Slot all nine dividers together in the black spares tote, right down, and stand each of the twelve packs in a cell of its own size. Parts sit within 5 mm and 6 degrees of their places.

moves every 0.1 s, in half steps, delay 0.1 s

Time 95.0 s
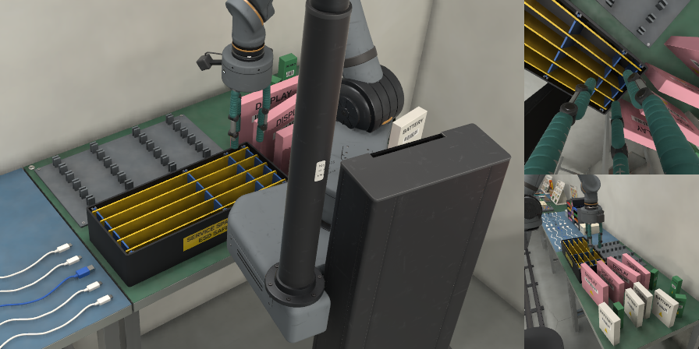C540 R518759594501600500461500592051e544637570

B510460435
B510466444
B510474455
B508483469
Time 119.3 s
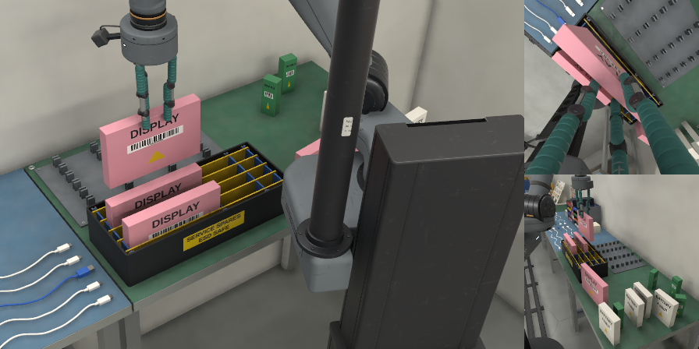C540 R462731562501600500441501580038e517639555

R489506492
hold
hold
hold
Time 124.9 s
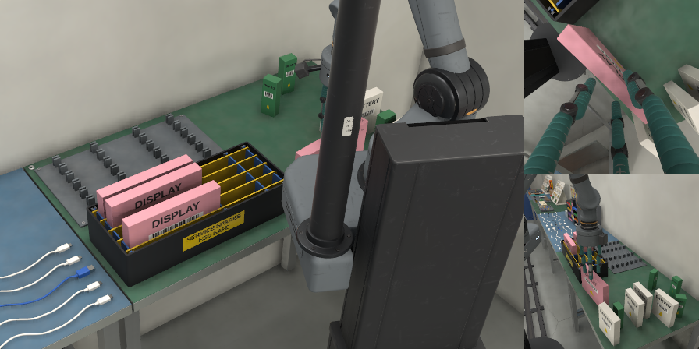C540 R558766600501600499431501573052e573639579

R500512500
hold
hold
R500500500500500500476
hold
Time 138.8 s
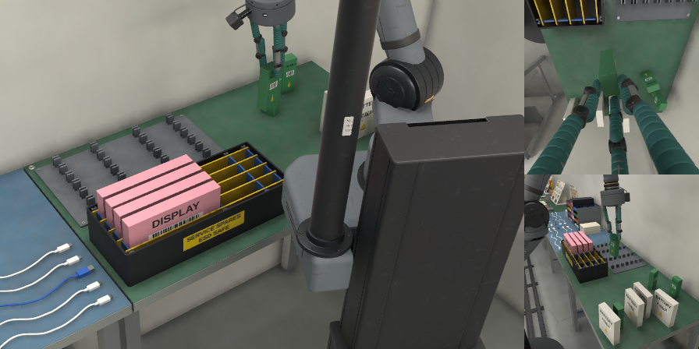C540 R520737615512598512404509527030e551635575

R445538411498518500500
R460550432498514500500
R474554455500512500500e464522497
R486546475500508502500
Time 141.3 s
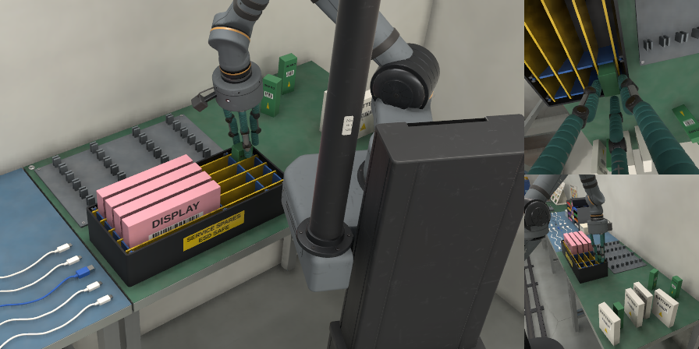C540 R510774599515598510409509541030e528652578

hold
R500500500500500500510
R500500500500500500509
hold
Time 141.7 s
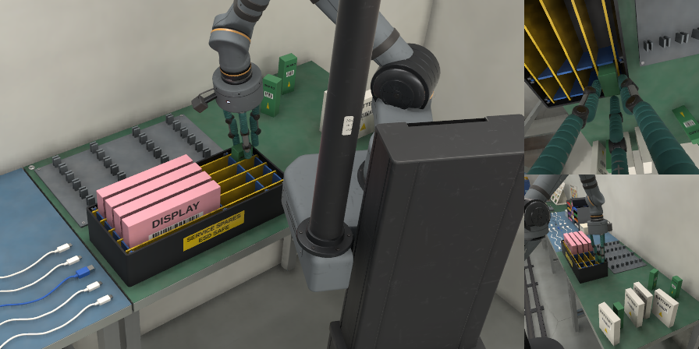C540 R510774599515598510409509541035e528652578

hold
hold
hold
R500480500
R501460504
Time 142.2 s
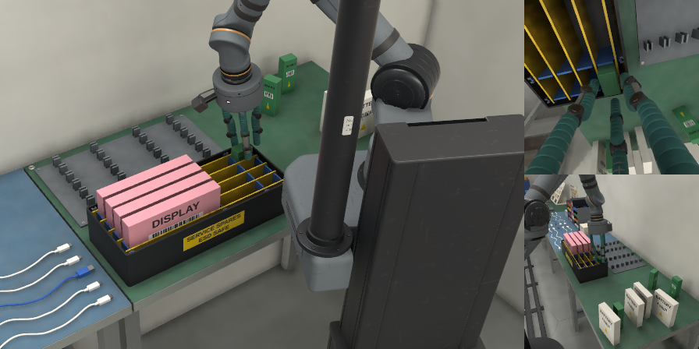C540 R510774599515598510409509541040e529651577

R510454532500496502500
R522460567500490502522
R531472595499488504500
R535484608499486504500
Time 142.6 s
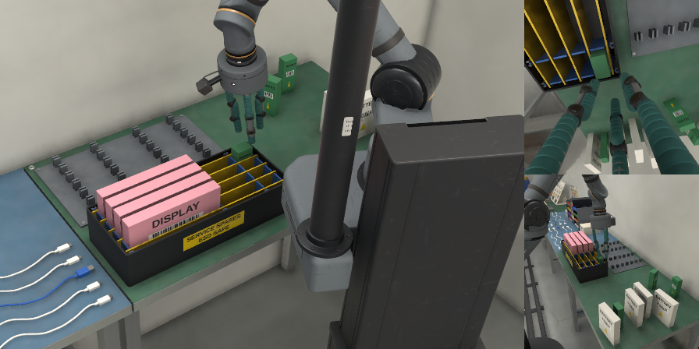C540 R513765608513599511407508536042e537647582

R536492614499482506500
R534496614499480506500
R536498614501480506500
R536500614501480506500
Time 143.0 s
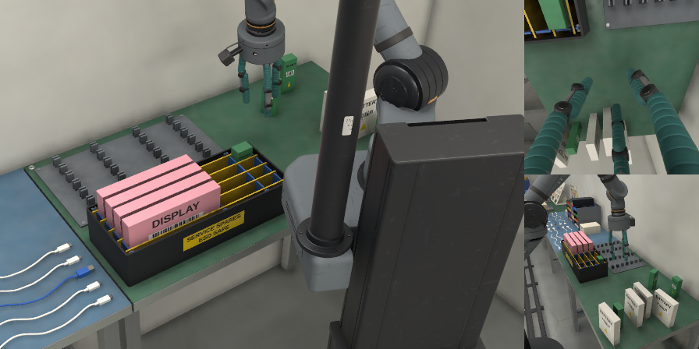C540 R521763633507599510403504524062e546650595

R536500616501478506500
R536500614501478506500
R536502614502480509500
R536502614503480507500
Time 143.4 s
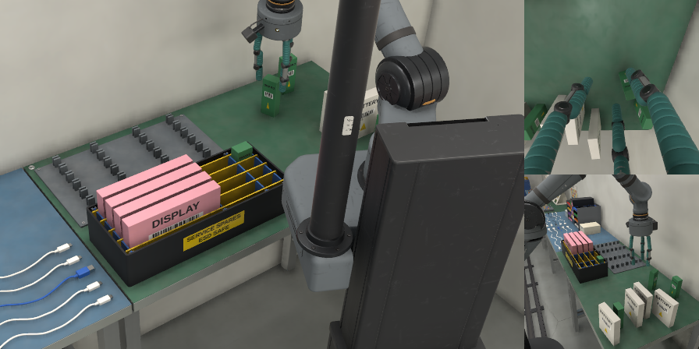C540 R529763657500600510400500509062e553659608

R534506612503482507500
R531512607505484507500
R527516595505486505500
R521520575504490503500
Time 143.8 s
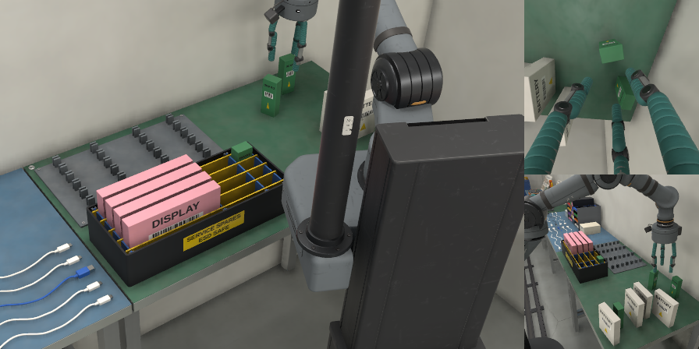C540 R537765681494599510400494496062e557675621

R511522549504494501500
R505522527504496501500
R502512513
hold
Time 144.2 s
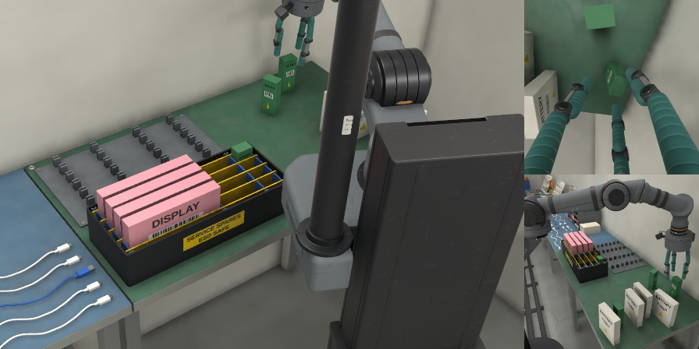C540 R539770689492599511401493491062e557687625

hold
hold
hold
R498516502500502500500
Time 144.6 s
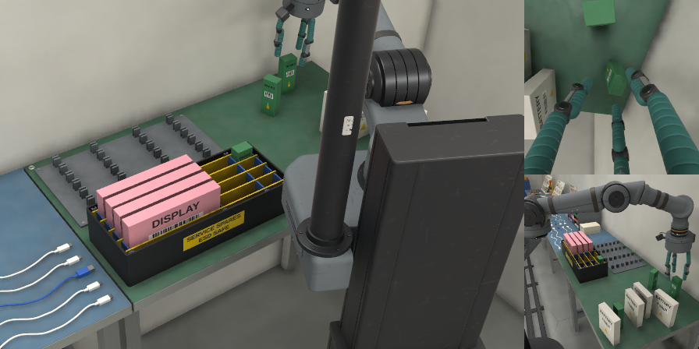C540 R539770690492599511401493491062e557686625

R498532502500504498500
R498536502
R498526502500502500500
R500514502
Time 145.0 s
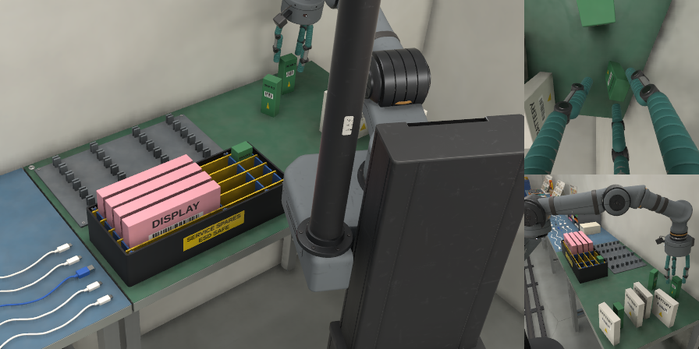C540 R539776690493599511400494493062e556691625

R500504500
hold
R500500500500500500473
R500500500
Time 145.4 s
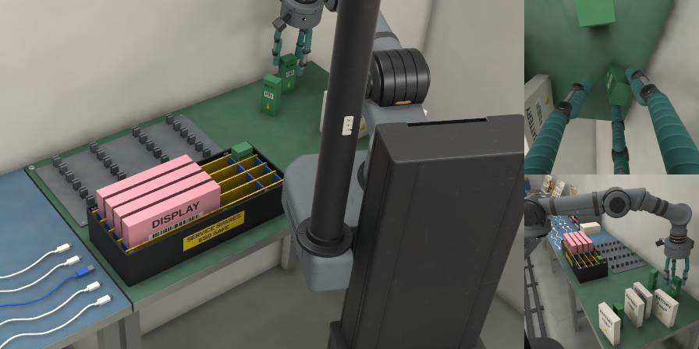C540 R539777690493599512400494494062e556691625

hold
hold
hold
hold
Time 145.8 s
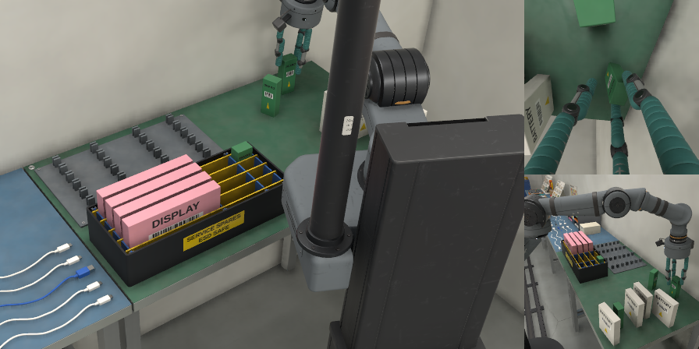C540 R539777690493599511400494494047e556691625

hold
hold
R500478500
R500452498
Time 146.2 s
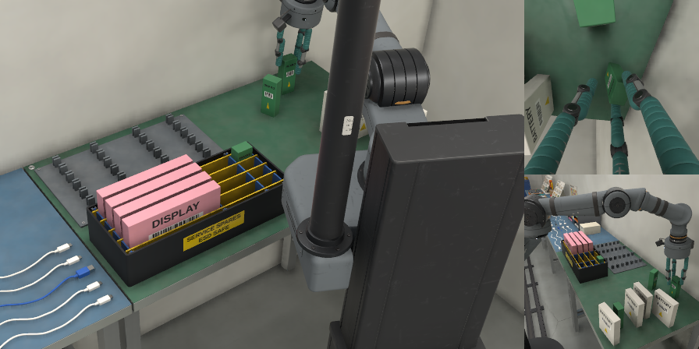C540 R539776690493599511400494494046e556690625

R498422487
R495402475500498500500
R490396455
R487406437e509400451
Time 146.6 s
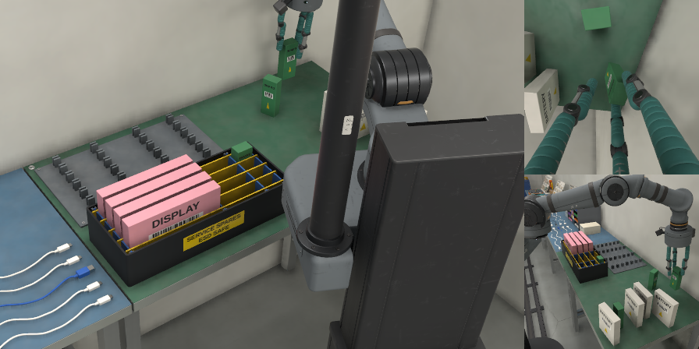C540 R538759687493599513400494493046e557672620

R481424415e512404437
R480444401496498499500e509408428
R476462390e506416426
R474476385496498499500
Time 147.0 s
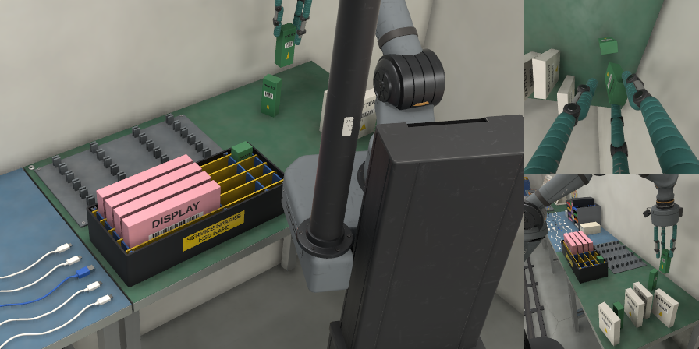C540 R534744669493599513401494492046e560651605

R473488383
R475496383
R475500383498498500500
R473500383
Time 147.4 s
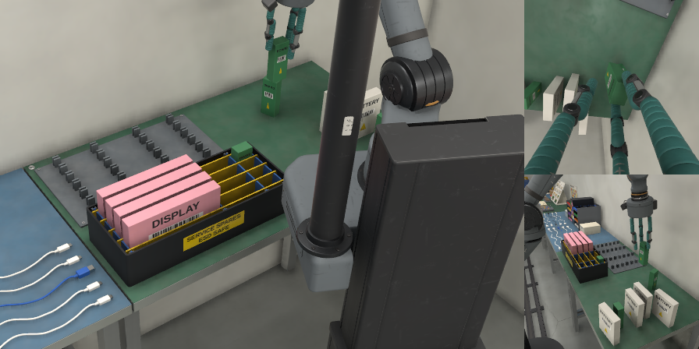C540 R528741644493599513401494491046e561640588

R473500383496498499500
R472502385
R472504385496498501500
R474506385
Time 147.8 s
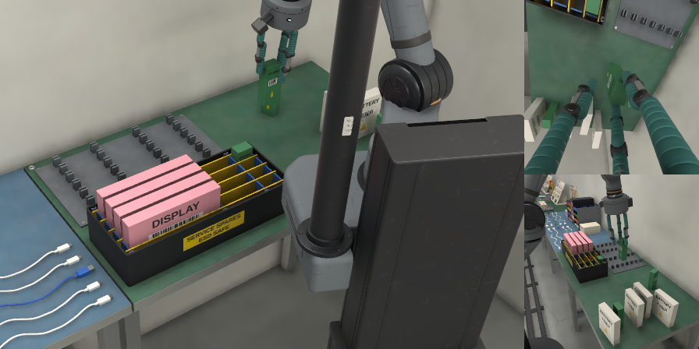C540 R522741619493599512401494490046e561633574

R474508387498498500500
R475512392
R478518409498498500500
R483524428
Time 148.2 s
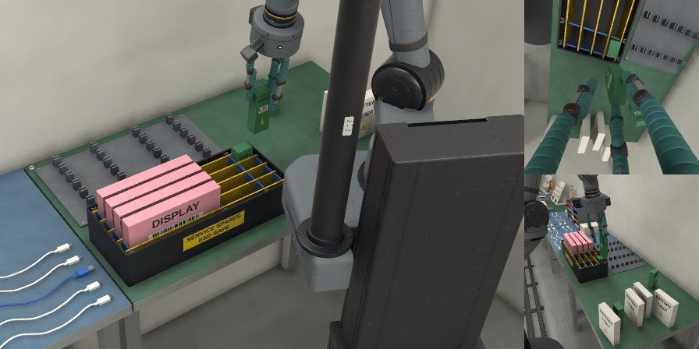C540 R517743596492599513401494489046e560630565

R490526455
R494522477
R498512491
hold
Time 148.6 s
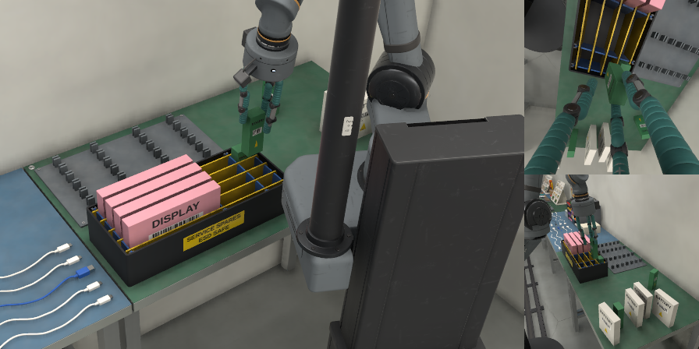C540 R515748587492599512401494489046e556631564

hold
R500500500
R500502500
R498506502500502500500
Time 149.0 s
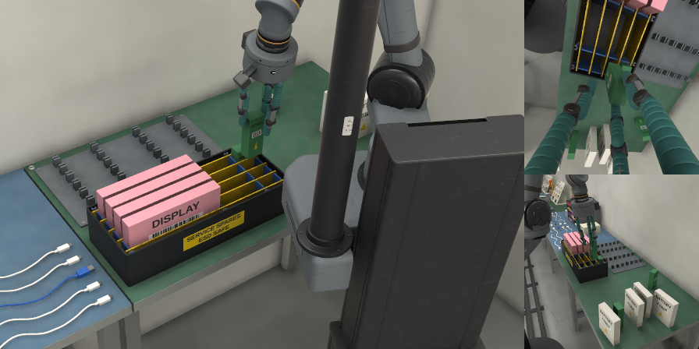C540 R515748587492599511401494489046e556631564

R498512502498504500500
R498522502
R500532502
R500534500e482516511
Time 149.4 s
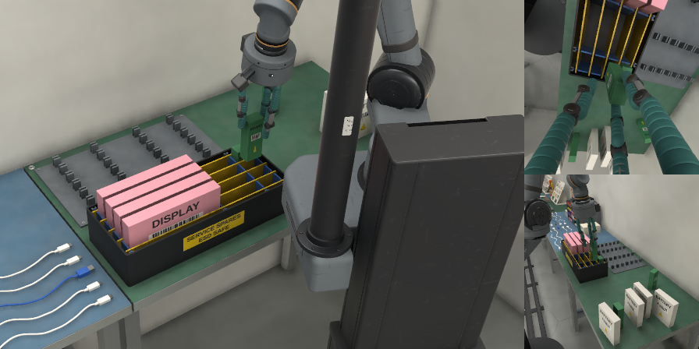C540 R515752587493599511401494491046e552632566

R500532500e484520511
R500544500e477526514
R500560500
R500568500
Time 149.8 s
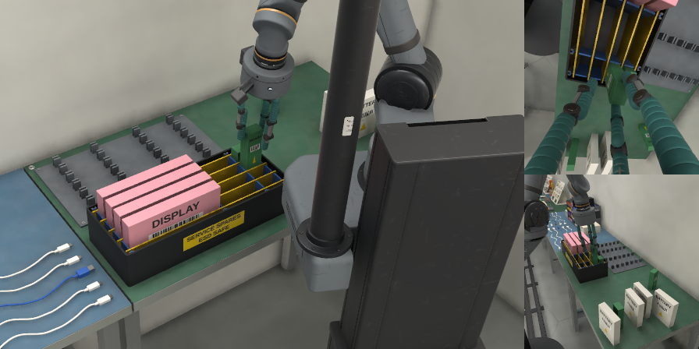C540 R515761588493599511401494490046e546638569

R500566500
R500550500
R502532498
R500514498
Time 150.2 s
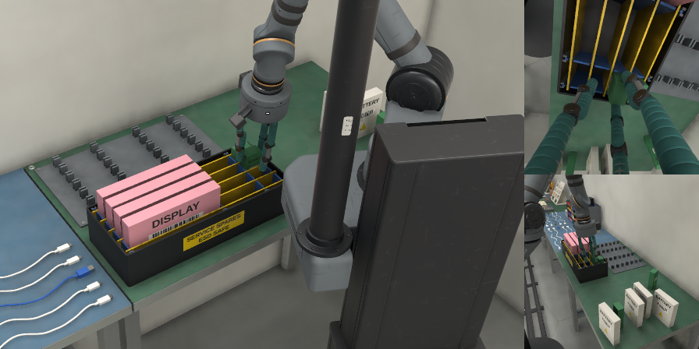C540 R515774588493599511401494490046e541647571

R500504500
hold
hold
hold
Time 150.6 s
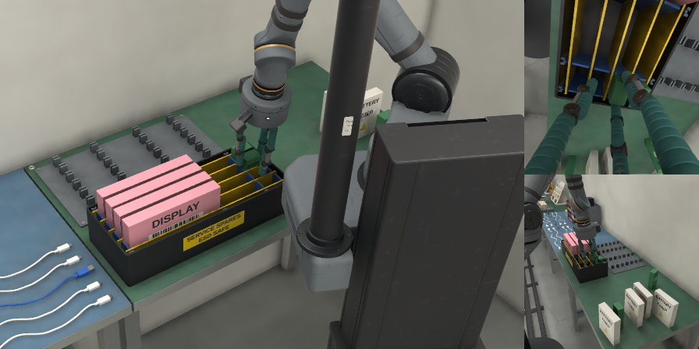C540 R515775587493599511401494490046e541647571

R500500500500500500510
R500500500500500500509
hold
hold
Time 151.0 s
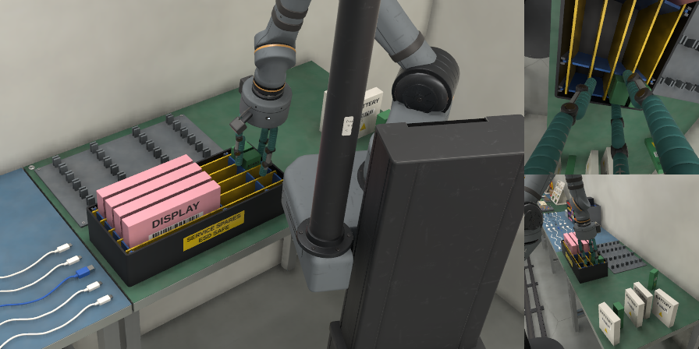C540 R515775587493599511401494490056e541647571

hold
hold
R500478500
R501458508500504500500
R504458543498516500500
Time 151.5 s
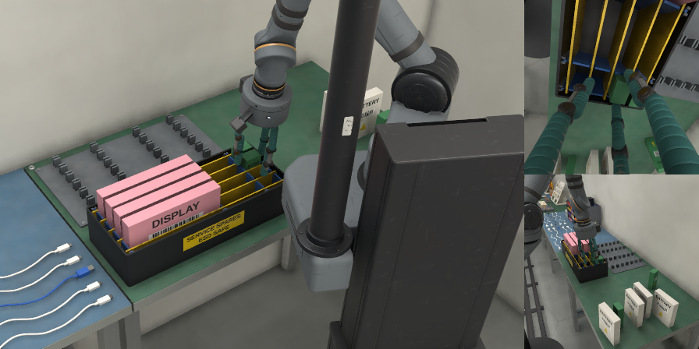C540 R515772588492599511401493491056e542643571

R509472583496528501506
R512484612494542501500
R516490625492552501500
R518494625492558501500
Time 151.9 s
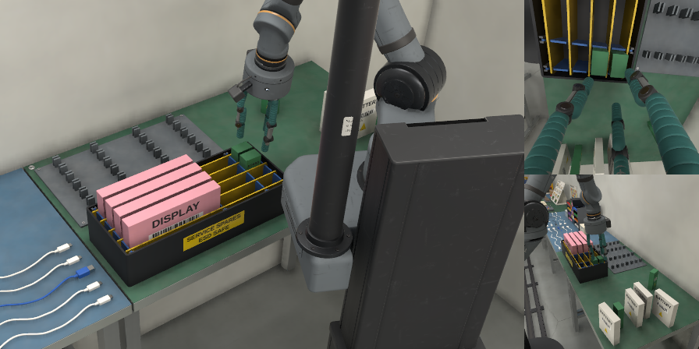C540 R517767606494599508402493516062e546643584

R515498627494560499500
R513500627494562497500
R515502627494562497500
R515502627496560497500
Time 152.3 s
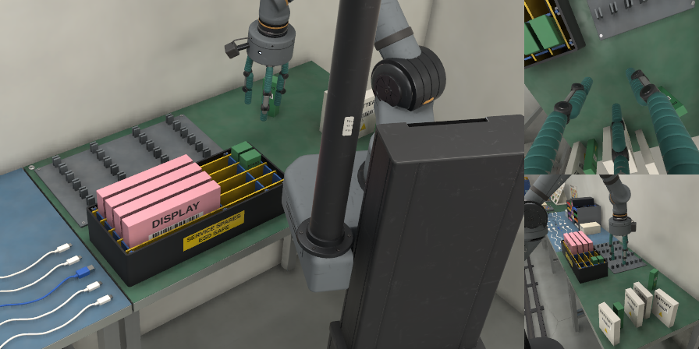C540 R520766633497600503419496558062e546652599

R516504623498554498500
R513506608498544498500
R510510589500532498500
R507512562502522498500
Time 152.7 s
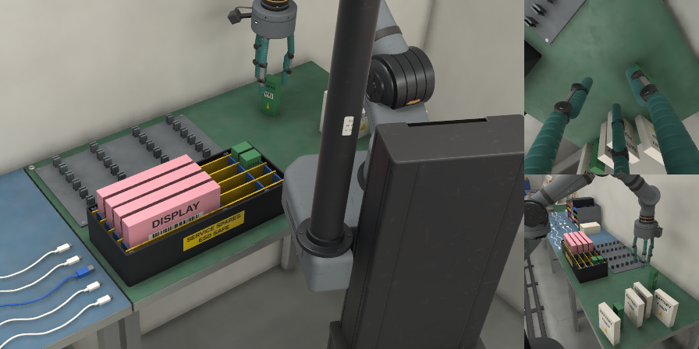C540 R523767657499600499445501584062e546665613

R505512538502512498500
R503508519
R499504508502502498500
hold
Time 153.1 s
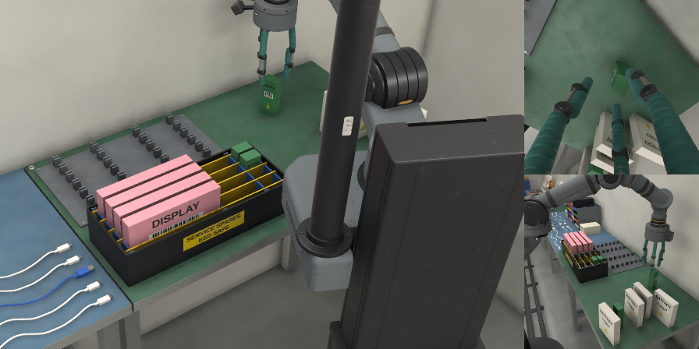C540 R524769664500600499452501588062e545671616

hold
R500516500502498500500
R500530500502498498500
R500534500
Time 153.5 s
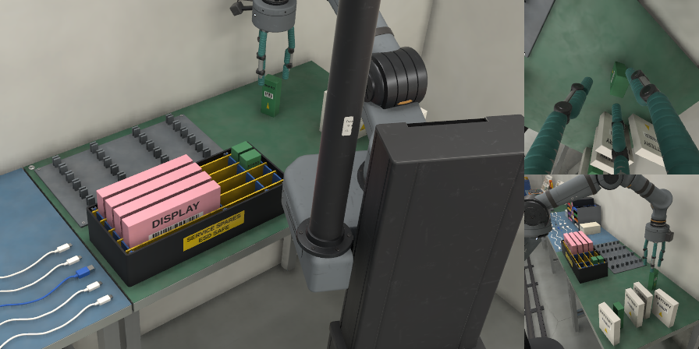C540 R524771664500600500452501588062e544672616

R498528500
R500514500
hold
hold
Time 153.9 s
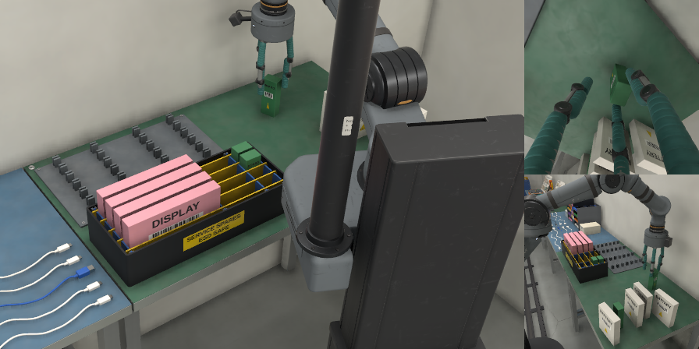C540 R524776664501600500452501588062e544674617

R500500500500500500473
hold
hold
hold
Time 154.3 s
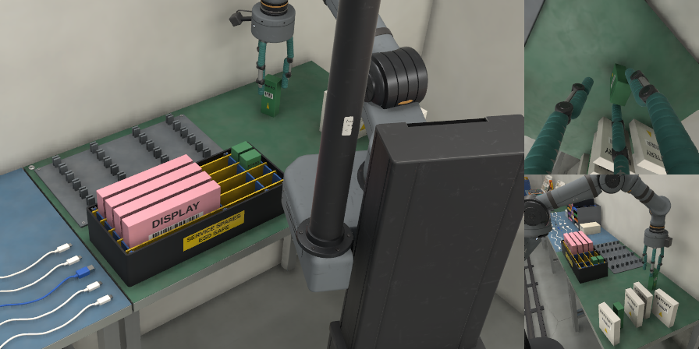C540 R524776664501600500452500588053e544674617

hold
hold
hold
hold
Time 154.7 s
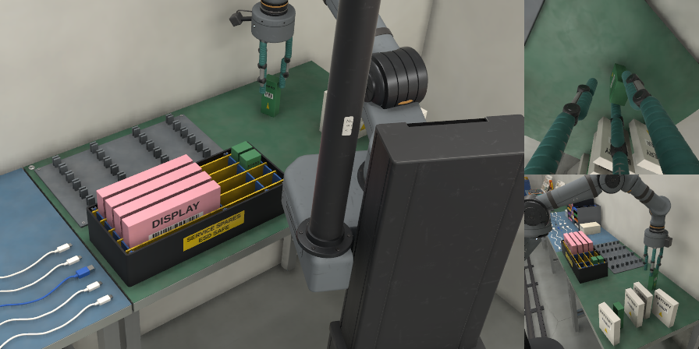C540 R524776664501600500452500588046e544674617

hold
hold
R498478498500498500500
R498450498500494500500
R500418490500484500500
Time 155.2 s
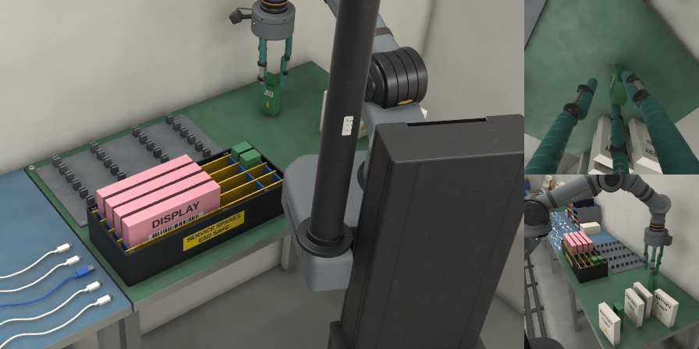C540 R524771664501600501450500587046e544670616

R500398480500476500500
R499392461498470500500
R499398441498466500500
R498414420498462500500
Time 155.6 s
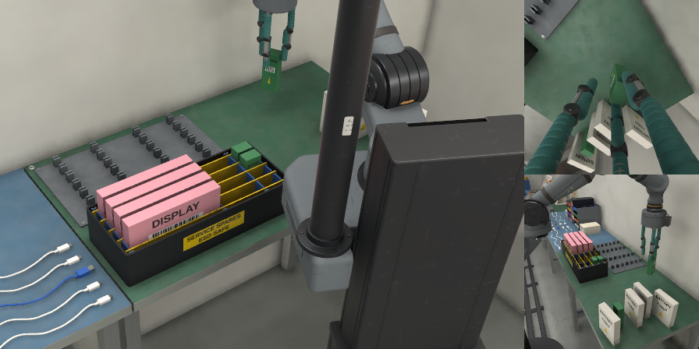C540 R523749657500600502433499574046e547654606

R497432404496458497500
R496452391496456497500
R495470383496456497500
R496484379496456499500e526458427
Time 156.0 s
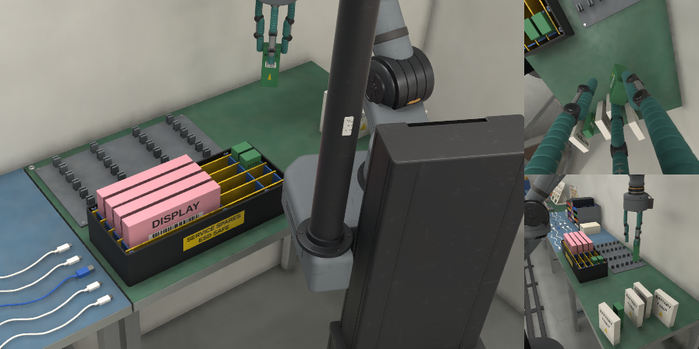C540 R522738634500600502413499549046e552639588

R496494379496456499500e527466432
R496498379496458499500
R494500379496460499500
R494502377496460499500
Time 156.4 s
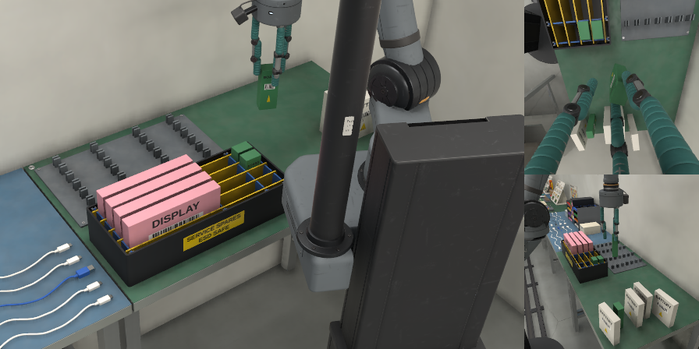C540 R521737609500600502402500519046e558632573

R494504379496462499500
R495516385496466499500
R496532398496470499500
R496552432498480500500
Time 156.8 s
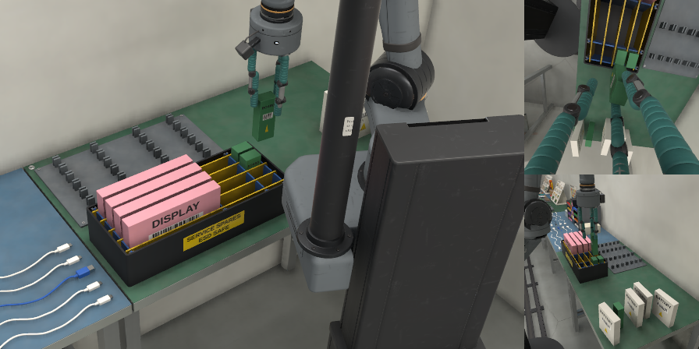C540 R520740585500600501400500494046e560629563

R498564469498490500500
R499554492
R500536500
R500518500
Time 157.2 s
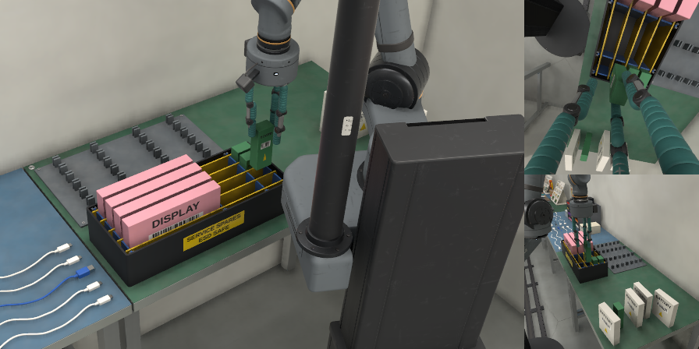C540 R520751581501600500401501489046e553631565

hold
hold
hold
R500504500500498500500
R500510500500496500500
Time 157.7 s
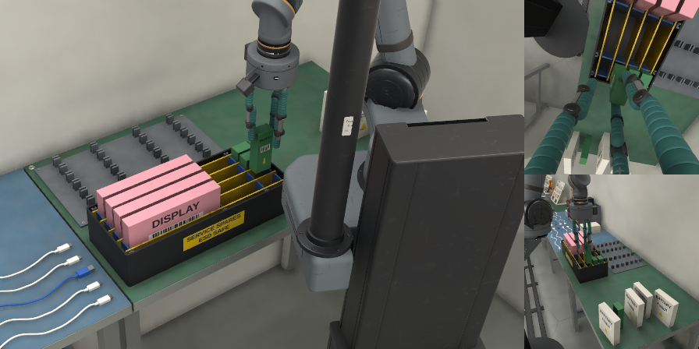C540 R520752581500600500401500489046e552631565

R502518500e496514509
R500528500e494518511
R500546500
R500560500
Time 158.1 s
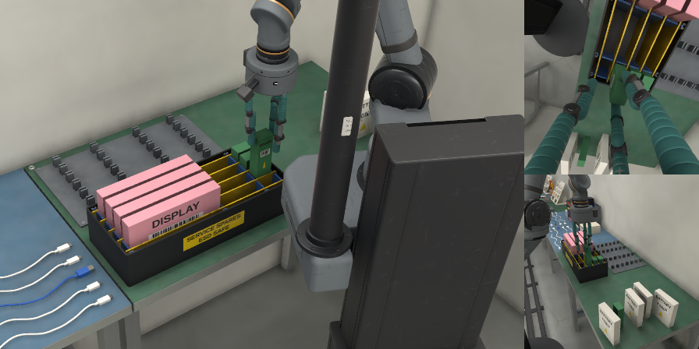C540 R520757581501600500401501487046e548635568

R498568500e462538519
R500566500502500502500e462542517
R502550500
R500532500
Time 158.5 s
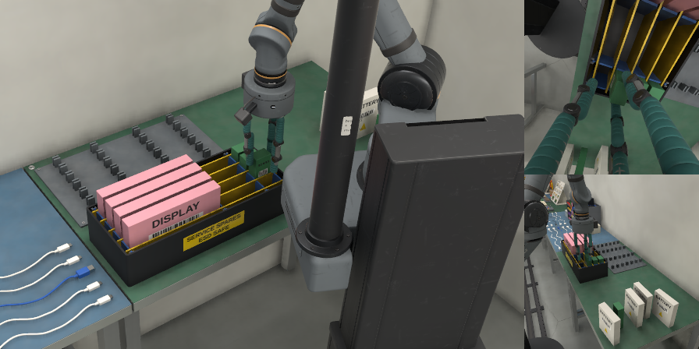C540 R520772581500600501401501488046e539643572

R500514500
R500504500
hold
hold
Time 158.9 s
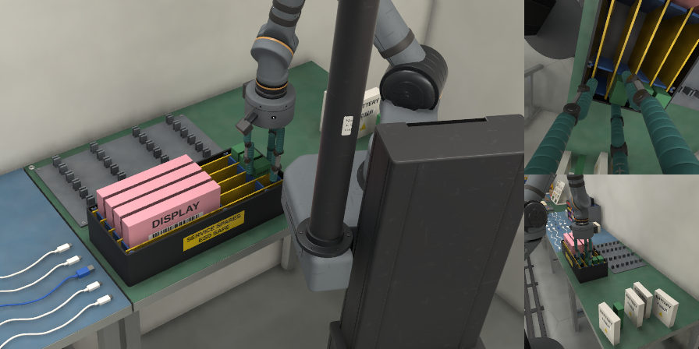C540 R520774581500600501401500488046e538645572

R500500500500500500510
R500500500500500500509
hold
hold
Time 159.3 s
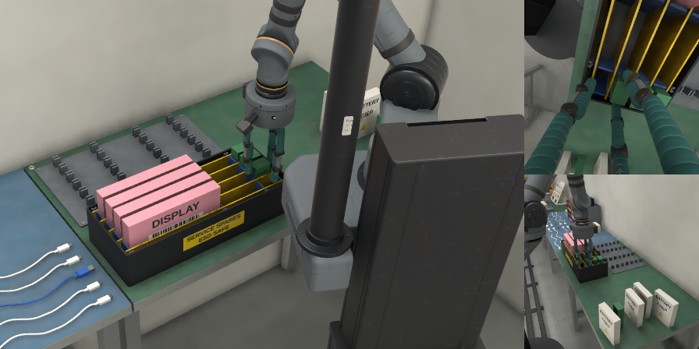C540 R520774581500600501401500488056e538645572

hold
hold
R500478500
R506456503
R532450516500508500500
